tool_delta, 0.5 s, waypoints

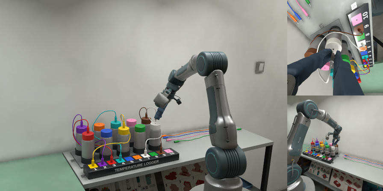R 94 484 1596, -38 92 4, -26 -7 -96, 11. Base. Camera 691, 1 22 98, 100 -3 0

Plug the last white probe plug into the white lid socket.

R506500516500500500489 B500500500
